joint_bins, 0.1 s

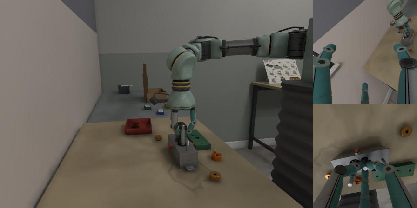R joints 89 33 -98 95 -121 98 -14, 522 -166 79, 0 -1 -100, -70 -71 1, 9, tips 0 -12 146, 12 7 146, -10 6 146. L joints -20 61 41 138 -96 44 -124, 417 309 325, 79 -61 -11, -62 -76 -21, 142, tips 0 82 147, 71 -41 147, -71 -41 147. Torso joints 422. Base. Camera 725 465 337, -18 -96 -23, -98 19 -2

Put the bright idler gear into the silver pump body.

128 129 129 128 128 127 128 0 128 128 128 128 128 128 127 129 129 128 128 128 128 128 128 128 255 128 128 128 128 128 128 128 128 128 128 128 128 128
